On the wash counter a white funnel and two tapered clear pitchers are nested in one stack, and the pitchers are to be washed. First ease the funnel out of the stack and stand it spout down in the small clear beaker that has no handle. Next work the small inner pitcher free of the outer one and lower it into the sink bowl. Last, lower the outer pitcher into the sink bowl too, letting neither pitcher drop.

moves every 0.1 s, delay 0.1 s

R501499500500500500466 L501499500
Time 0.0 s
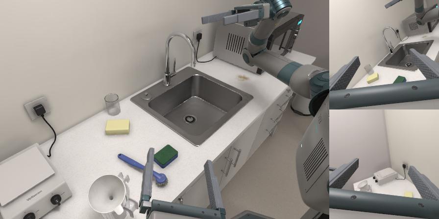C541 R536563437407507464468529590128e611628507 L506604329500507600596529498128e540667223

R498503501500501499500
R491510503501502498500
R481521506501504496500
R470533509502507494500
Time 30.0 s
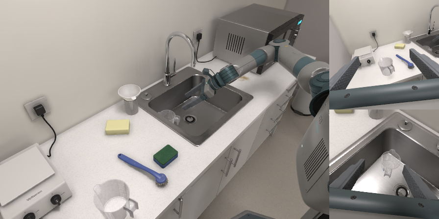C541 R522681475431571513518500598109e642626512 L507605278444522580583506556128e574667205

R474485433500494500500e435515492
R473490431500494500500e429520486
R473492430500495500500e427519483
R472492430500495501500e425518477
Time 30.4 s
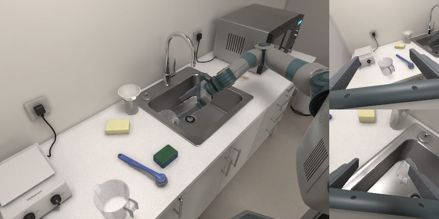C541 R514676454430571508512500599128e623630510 L506605279444522580583506556128e574667205

R473492430500495501500
R472492430500494501500
R473493430500494500500e428512464
R473493430500494500500e430508461
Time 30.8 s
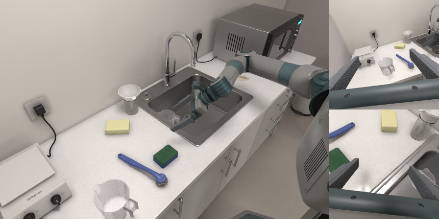C541 R505674432430571504506500600128e600635502 L506605278444522580583506556128e574667205

R473493431500495500500
R473492431500495500500
R473492431500495500500
R473492430500494501500e443502448
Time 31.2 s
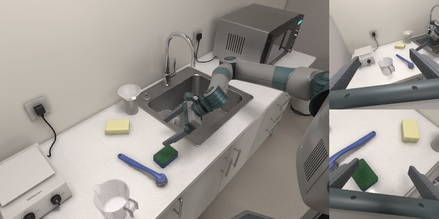C541 R496672410430571501500500600128e578638489 L506605278444522580583506556128e574667205

R473493431500494501500e448500448
R473493431500494501500e451498445
R473493431499495500500e455498444
R473492431499495500500e458496443
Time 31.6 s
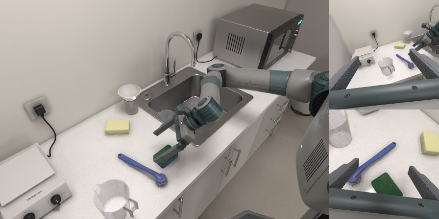C541 R487670388430571496494499600128e560638472 L506605278444522580583506556128e574667205

R473492431499495500500e462495442
R474492431500494501500e465494440
R474492431500494501500e469494441
R474493433500494501500e473494442
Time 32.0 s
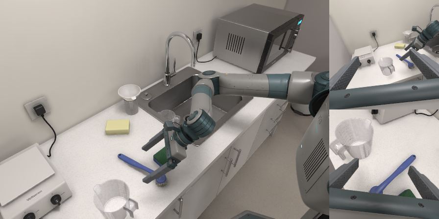C541 R478668366430571492489500599128e548637454 L506605278444522580583506556128e574667205

R476493438500495501500e477493444
R481494450500496501500
R487495463
R493496478499498501500
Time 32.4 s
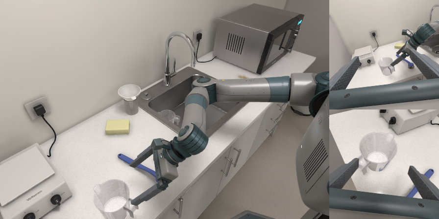C541 R470666347431571489484499599128e540634436 L506605278444522580583506556128e574667205

R497497490
hold
hold
hold
